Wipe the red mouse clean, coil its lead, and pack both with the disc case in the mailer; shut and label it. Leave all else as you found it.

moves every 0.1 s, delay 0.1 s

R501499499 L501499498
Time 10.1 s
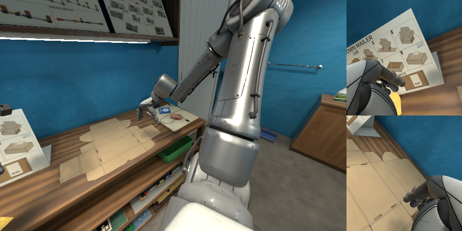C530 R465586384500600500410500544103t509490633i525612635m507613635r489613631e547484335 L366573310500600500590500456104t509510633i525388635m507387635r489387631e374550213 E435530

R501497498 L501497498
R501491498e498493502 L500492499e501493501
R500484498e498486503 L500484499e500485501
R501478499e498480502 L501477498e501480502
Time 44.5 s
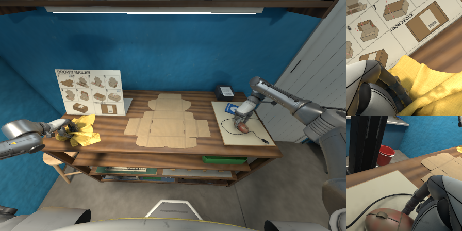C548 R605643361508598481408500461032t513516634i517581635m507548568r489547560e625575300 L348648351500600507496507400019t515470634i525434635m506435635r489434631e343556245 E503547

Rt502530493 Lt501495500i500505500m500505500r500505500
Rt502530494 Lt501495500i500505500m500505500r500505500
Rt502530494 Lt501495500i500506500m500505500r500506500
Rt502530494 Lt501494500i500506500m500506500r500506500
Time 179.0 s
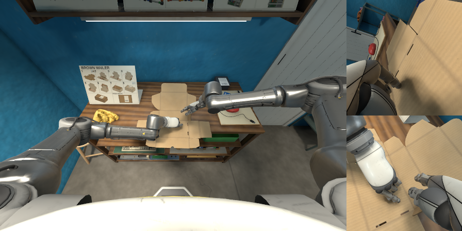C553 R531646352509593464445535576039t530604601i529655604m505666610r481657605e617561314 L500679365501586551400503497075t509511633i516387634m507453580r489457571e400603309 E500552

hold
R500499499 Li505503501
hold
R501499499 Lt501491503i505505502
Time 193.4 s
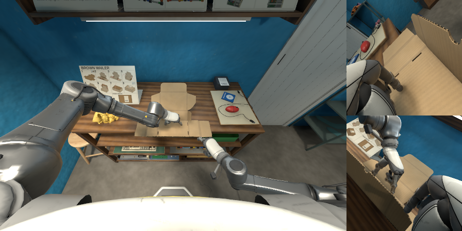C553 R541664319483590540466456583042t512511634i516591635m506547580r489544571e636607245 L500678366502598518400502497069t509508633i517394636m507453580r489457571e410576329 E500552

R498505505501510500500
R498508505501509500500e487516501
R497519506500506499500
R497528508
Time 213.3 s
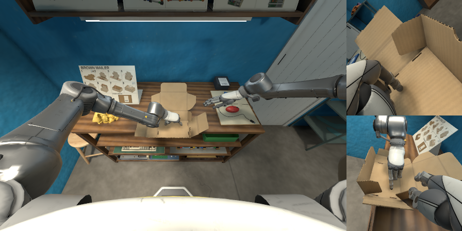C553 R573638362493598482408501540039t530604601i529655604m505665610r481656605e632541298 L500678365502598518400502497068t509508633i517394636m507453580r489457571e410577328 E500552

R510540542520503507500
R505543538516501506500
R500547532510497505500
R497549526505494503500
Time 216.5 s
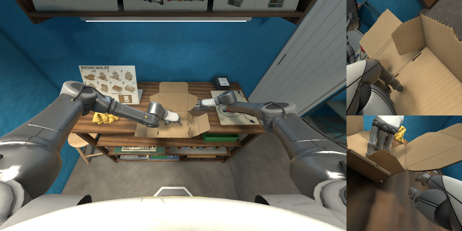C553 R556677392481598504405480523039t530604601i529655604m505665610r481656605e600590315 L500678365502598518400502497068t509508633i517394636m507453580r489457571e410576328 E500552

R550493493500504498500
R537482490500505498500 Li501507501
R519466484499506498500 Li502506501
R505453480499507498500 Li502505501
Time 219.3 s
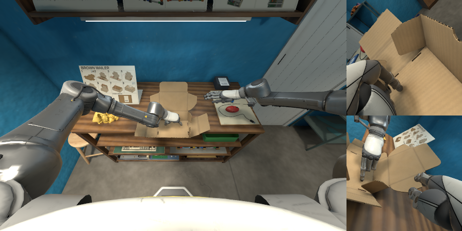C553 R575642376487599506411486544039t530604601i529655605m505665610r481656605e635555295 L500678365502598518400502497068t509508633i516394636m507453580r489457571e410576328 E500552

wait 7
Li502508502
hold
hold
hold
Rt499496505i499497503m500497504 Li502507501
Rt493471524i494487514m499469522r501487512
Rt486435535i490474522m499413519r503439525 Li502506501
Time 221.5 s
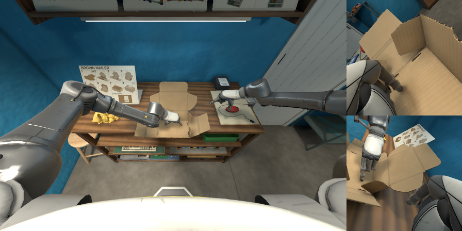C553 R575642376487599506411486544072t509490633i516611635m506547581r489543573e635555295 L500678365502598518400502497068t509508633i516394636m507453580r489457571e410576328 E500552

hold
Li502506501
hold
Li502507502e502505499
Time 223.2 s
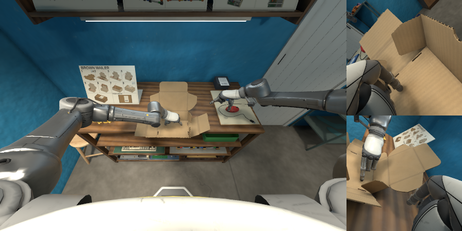C553 R575642377487599506411486544072t509490633i516611635m506547580r489544571e634554296 L500678365502598518400502497068t509508633i517394636m507453580r489457571e405588321 E500552

L492461497501499501500t500501500
L485452491502499500500t500503500i499492498
L477454486503500499500i498488497
L472456484504500499500t500502500i498488497
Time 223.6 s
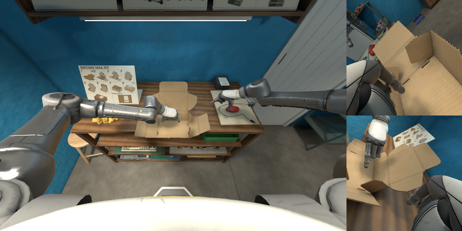C553 R575642376487599506411486544072t509490633i516611635m506547580r489544571e634554295 L495662363501598520400502496068t509509633i518397636m507453580r489457571e397582320 E500552

L466463486503500499500
L460474491
R487499497504499498500 L454485495
R463498491513497493500 L448492498498500500500
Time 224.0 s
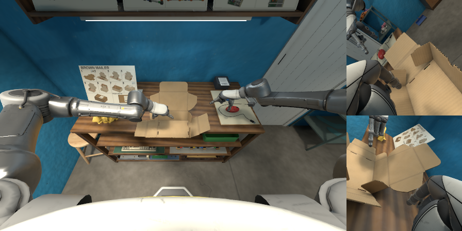C553 R575642376488599507411486544072t509490633i516611635m506547580r489544571e635554295 L481649359503597524400504496073t509510633i517388634m507453580r489457571e381572313 E500552

R444497485521496490500 L445496499497500500500
R437496483524495489500 L444496500497500500500
R436496483524495490500 L444497500
R436497484524494490500 L445497501498500501500
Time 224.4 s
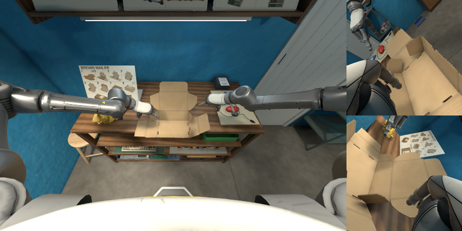C553 R553641372500594535407488534072t509490633i516611635m506547580r489544571e632550299 L458647359503598521400504496073t509510633i516388634m507453580r489457571e370557306 E500552

R439497485518493491500 L445497501497500501500
R441496487504490494500 L446497500497500501500
R443497489490487496500 L457497498
R446501491483486497500 L478497498
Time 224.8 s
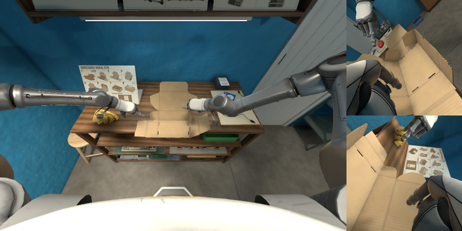C553 R527640367504587550402493520072t509490633i516611635m506547580r489544571e615542315 L435646360503598519400503496073t509510633i516388634m507453580r489457571e362548298 E500552

R454510493485488498500
R466525495494494499500 L501499499499500501500
R475538497502498500500
R480545498505500501500e480548508 L502499499499500500500
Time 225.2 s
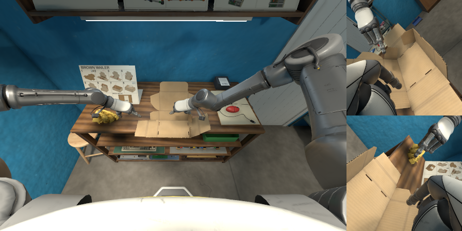C553 R509647365502593537400499507072t509490633i516611635m506547580r489544571e598542326 L432646359502598518400503496073t509510633i516388634m507453580r489457571e361548295 E500552

R482547498505500501500
R483547498505500501500
R487543498504501500500
R493534498503501500500
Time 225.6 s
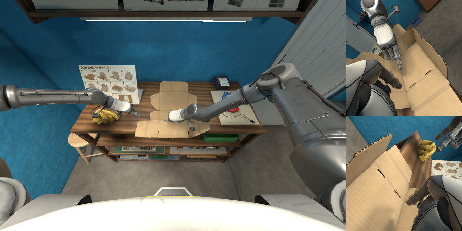C553 R500668365501591542400498507072t509490633i516611635m506547580r489544571e589562329 L432646359502598517400503496073t509510633i516388634m507453580r489457571e361548295 E500552

R498526498
R502522499
R502517499
hold
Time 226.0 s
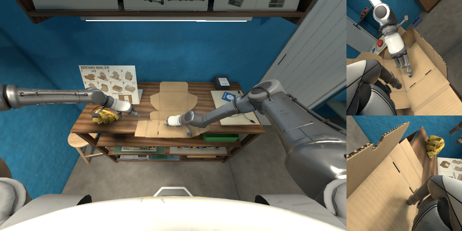C553 R499679365501590544400498507073t509489633i515611634m506547580r489544571e587575327 L432646359502598517400503496073t509510633i516388634m507453580r489457571e361548295 E500552

R502506499
Ri502502500
Ri503502500
Rt500502501
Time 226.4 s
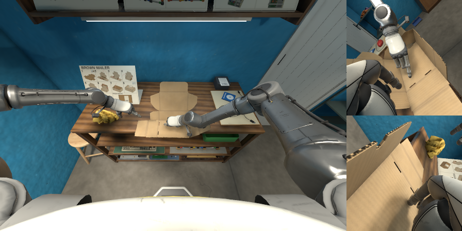C553 R499679365501590544400498507074t509489632i514611634m506547580r489544571e587577327 L432646360502598517400503496073t509510633i516388634m507453580r489457571e361548296 E500552

hold
Ri504502500 L502499500
L503499500
Rt500502500
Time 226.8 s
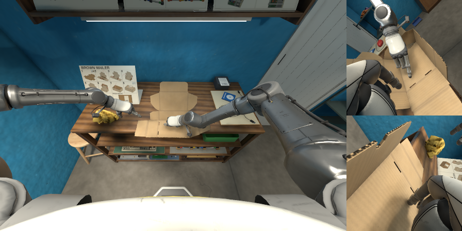C553 R499679365501590544400498507073t509490633i515612634m506547580r489544571e587577327 L432646360502598517400503496073t509510633i516388634m507453580r489457571e361548296 E500552

Ri504502500
Ri504502500
Ri504501500 L501499500
Ri505501500
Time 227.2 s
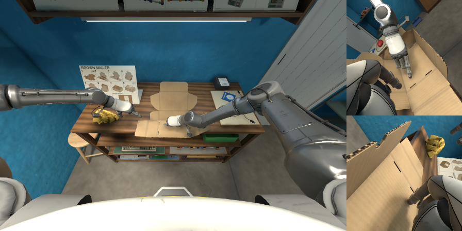C553 R499679366502590544400498508074t509489632i515612634m506547580r489544571e587577327 L432646360502598517400503496073t509510633i516388634m507453580r489457571e361548296 E500552

hold
Rt500503500
Rt501505501
hold
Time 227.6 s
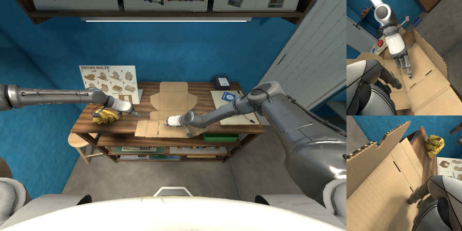C553 R499679366501590544400498508074t509489632i516613634m506547580r489544571e587577327 L432646360502598517400503496073t509510633i516388634m507453580r489457571e361548296 E500552

hold
Ri505500501 Lt500498501i500499500
Ri505499501 Lt503481505i502488495m499500512r500501504
Lt509442503i506475487m498478544r499496528
Lt516410485i509468480m497424552r495458556
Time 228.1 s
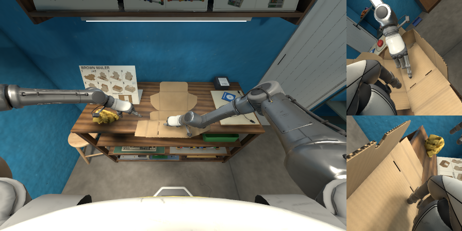C553 R499679366502590544400498508074t509490632i516613634m506547580r489544571e587577327 L432646360502598517400503496071t509506634i517385633m507454583r489457572e361548296 E500552

Lt518409466i510470478m499389520r492401539
Ri505498501 Li507478481m500409490r493394504
Lr497428477
Lm500489490r499475481
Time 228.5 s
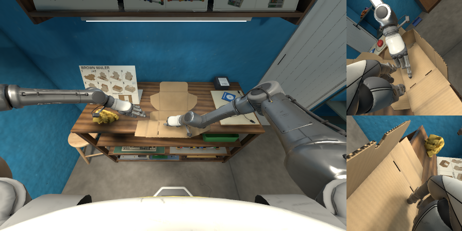C553 R499679366502590544400498508074t509490632i516613634m506547580r489544571e587577327 L432646360502598517400503496039t528406611i527352613m504350624r482369624e361548296 E500552

Lt501496497i501496495m500493492r500494494
Ri505497501 Lt501497498
Ri505495502 Lt501497497i500498497m500496496r500499499
Ri505494502
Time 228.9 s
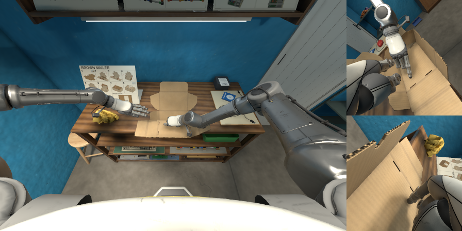C553 R499679366502590544400498508074t509490632i516613634m506547580r489544571e587577327 L432646360502598517400503496041t530397603i529345605m505336611r481344606e361548296 E500552

Ri505493503
Ri505491503 Li500499498
Ri505490503 Li500499498
Ri505489503 Li500498497
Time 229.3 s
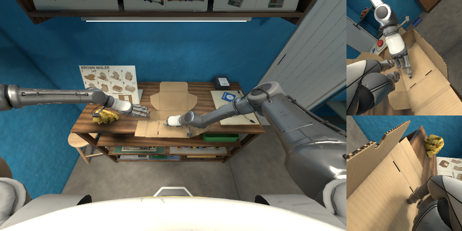C553 R499679366501590544400497508074t509489632i516613634m506547580r489544571e587577327 L432646360502598517400503496039t531395601i528347607m505334610r481343605e361548296 E500552

hold
Ri504488503 Li501497496
Ri504487503 Le499505499
Ri504486504
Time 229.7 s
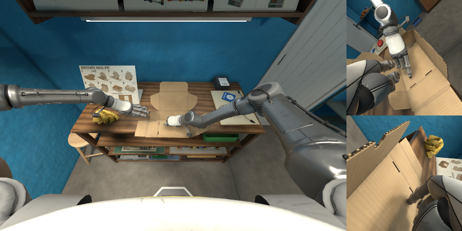C553 R499679366501590544400497508074t509489632i517612634m506547580r489544571e587578326 L432646360502598517400503496038t531395601i529348608m505334610r481343605e361548296 E500552

hold
hold
Ri504487503
hold
hold
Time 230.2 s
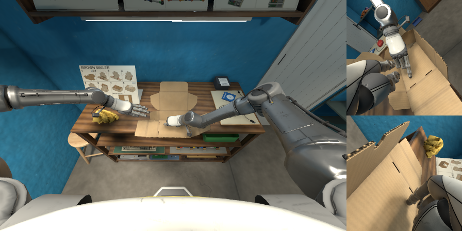C553 R499678366501590544400497508073t509489632i516611635m506547580r489544571e588577326 L432646360502598517400503496038t530395601i529348608m505334610r481343605e361549295 E500552

L500516518493492503500
L499534537485484505500
L499542546482481505500
L499541545483480505500
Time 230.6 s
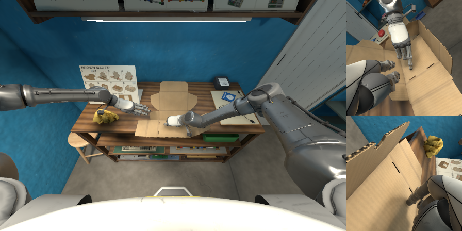C553 R499678366500590545400497508072t509490632i516610635m506547580r489544571e588578327 L432653368498600507401499485038t530395601i529348608m505334610r481343605e367554303 E500552

L500539541484481506500
L505534534486484505500e552532534
L518524518492491503500e541520524
L528512502499497502500
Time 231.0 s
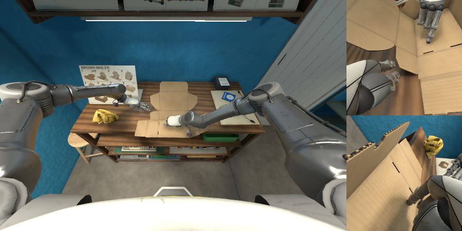C553 R499678365500590544400497508072t509489632i517610635m506547580r489544571e588577326 L432669383493598480409486461038t530395601i529348608m505334610r481343605e386569318 E500552

L521504488503498502500
L507499478504498501500
L494496471505497500500
L489494467505496500500
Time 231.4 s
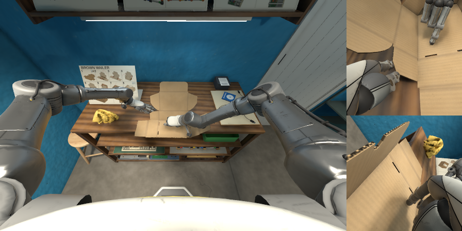C553 R498678365500590544400497508072t509490632i516610635m506547580r489544571e587577326 L439673380492598480411484457038t530395601i528348608m504334610r481343605e387567319 E500552

L494493466503494502500e484469493
L503492466501492503500i501497495e493467498
L511491466499491503500i501497495e486489489
L514491468499491503500i502497494
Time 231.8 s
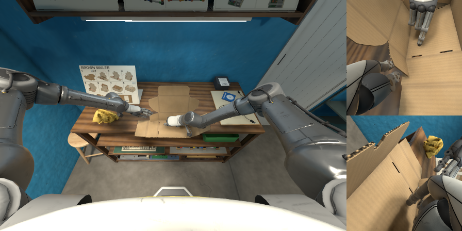C553 R499679365500590544400497508072t509490632i517610635m506547580r489544571e588578326 L437670367491598484416484448038t530395601i528347608m505334610r481343605e380554316 E500552

L518489475497494504500i502497494
L526485484493498504500i502497494
L534486490493495503500i502497493
L537491493495489502500i503496492
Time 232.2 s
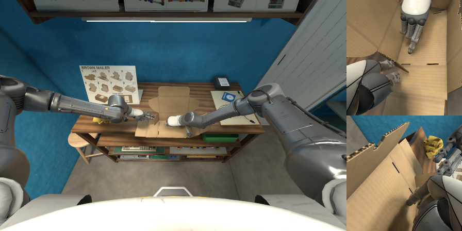C553 R499679366500590544400496508071t509490632i516609635m506547580r489544571e589579326 L445665356487597478422476442039t530395601i528347607m505334610r481343605e376556312 E500552

L536494495496486502500i503497493
L535495499496486503500i503495492e520511515
L535499505496488502500i501498498e526508519
L533502512496492501500i499499500
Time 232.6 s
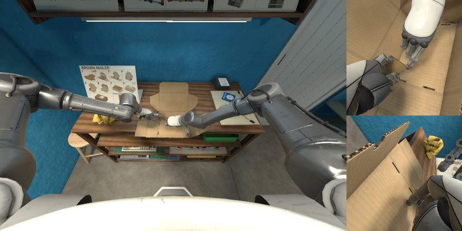C553 R499678366500590544400497508071t509490632i516609635m506547580r489544571e588578326 L459662354488594469435469430041t530395601i531342599m504335611r481343605e382560317 E500552

L524492510497496501500i498501503m502499499
L512478502i499501503
L502465494500500500500i499502504
L498458489i500503505
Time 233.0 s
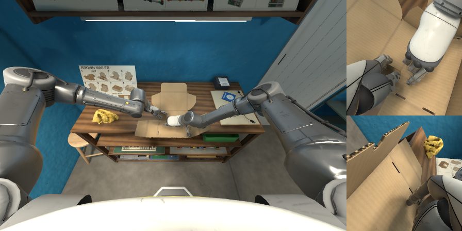C553 R498678365501590544400497508071t509490632i516610635m506547580r489544571e587577326 L468658356489593464442465427041t530395601i529342599m505334610r481343605e389558322 E500552

L498468491
Lm499500500
L501498499
hold
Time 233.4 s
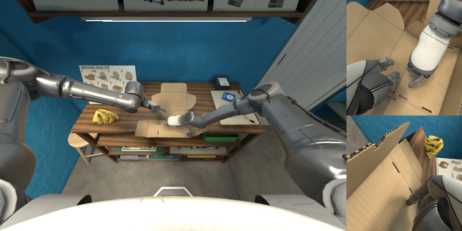C553 R498678366501590544400497508071t509490632i516610635m506547580r489544571e587577327 L468646353490593465442465426040t530395601i529344604m505334610r481343605e385550320 E500552

hold
hold
hold
L500500499
